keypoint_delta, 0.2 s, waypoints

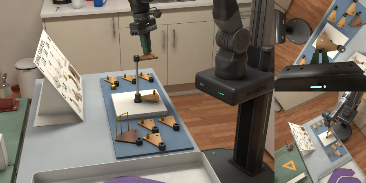R 25 480 1358, 14 98 -11, -65 0 -76, 10. Base. Camera 1572, -1 44 90, 100 3 0

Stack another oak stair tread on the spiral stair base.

R500540500494500493507500508 B500500500
